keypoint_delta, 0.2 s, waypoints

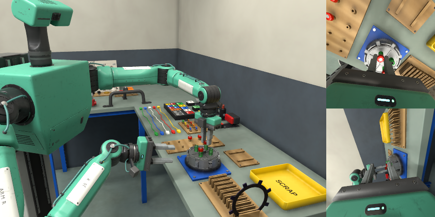R 24 438 775, 95 16 26, -16 99 -5, 40. L 185 479 958, 0 100 0, 62 0 -79, 21. Base. Camera 585, 0 33 95, 100 0 0

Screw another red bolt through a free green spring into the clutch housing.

R500500500500500500500500500 L499500500484500497520500501 B500500500
